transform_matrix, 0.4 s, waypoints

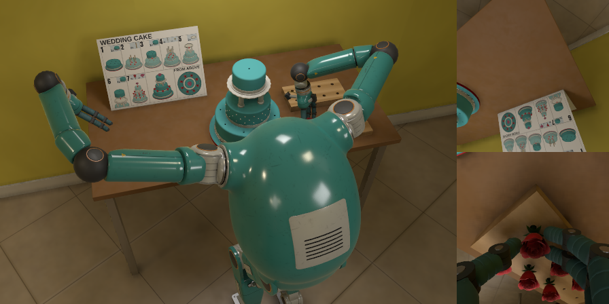R 372 -297 777, -21 -19 -96, 69 -72 -1, 22, tips 0 -20 145, 12 19 147, -12 19 147. L 450 540 1026, 25 -24 -94, 69 72 0, 126, tips 0 102 126, 12 -101 129, -12 -102 128. Base. Camera -726 485 2104, 61 -24 -76, -37 -93 0
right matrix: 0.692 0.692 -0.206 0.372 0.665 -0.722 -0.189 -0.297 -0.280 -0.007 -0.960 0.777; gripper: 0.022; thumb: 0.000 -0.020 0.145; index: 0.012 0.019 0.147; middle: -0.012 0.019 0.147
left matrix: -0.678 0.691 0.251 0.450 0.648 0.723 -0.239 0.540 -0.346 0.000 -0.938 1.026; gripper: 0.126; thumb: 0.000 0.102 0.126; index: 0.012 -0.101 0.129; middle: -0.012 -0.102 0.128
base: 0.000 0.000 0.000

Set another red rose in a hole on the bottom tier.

right matrix: 0.694 0.689 -0.209 0.396 0.663 -0.725 -0.188 -0.286 -0.281 -0.009 -0.960 0.820; gripper: 0.007; thumb: 0.000 -0.013 0.143; index: 0.012 0.012 0.145; middle: -0.012 0.012 0.145
left matrix: -0.678 0.691 0.251 0.449 0.648 0.723 -0.239 0.540 -0.346 0.001 -0.938 1.026; thumb: 0.000 0.102 0.125; index: 0.012 -0.103 0.129; middle: -0.012 -0.102 0.129
